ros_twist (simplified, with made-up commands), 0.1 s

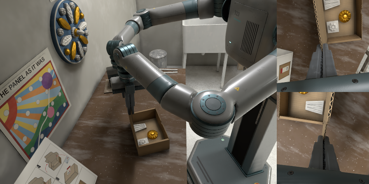R 650 -156 185, 0 12 -99, 100 -2 0, 2. L 652 59 260, 6 0 -100, -100 2 -6, 2. Base. Camera 709 668 820, -13 -78 -61, -97 24 -10

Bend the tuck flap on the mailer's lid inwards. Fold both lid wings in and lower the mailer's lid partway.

right_twist: {linear: {x: 0.000, y: 0.000, z: 0.000}, angular: {x: 0.00, y: 0.00, z: 0.00}}
right_gripper: {position: 0.000}
left_twist: {linear: {x: -0.037, y: 0.002, z: -0.009}, angular: {x: 0.00, y: -1.07, z: 0.00}}
left_gripper: {position: 0.000}
cmd_vel: {linear: {x: 0.000, y: 0.000}, angular: {z: 0.00}}
